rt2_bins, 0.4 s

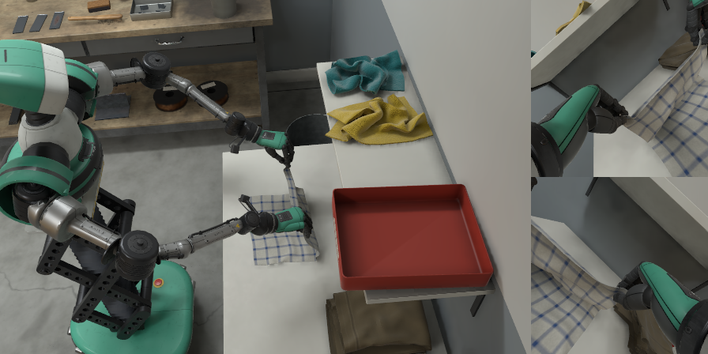R 689 -130 947, 39 11 -91, 87 29 41, 0, tips 13 42 125, 17 54 126, 3 50 126, -12 47 121, -27 49 109. L 667 138 961, 40 -13 -91, -86 28 -42, 0, tips 16 -43 124, 24 -51 126, 6 -47 125, -12 -47 122, -28 -49 109. Base. Camera 590 -1076 2241, 0 67 -74, 100 -6 -6

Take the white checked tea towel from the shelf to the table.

0 105 126 107 131 120 130 255 128 128 128 128 128 128 128 128 128 128 128 128 128 128 128 105 128 107 127 120 128 254 128 128 128 128 128 128 128 128 128 128 128 128 128 128 128 128 128 128
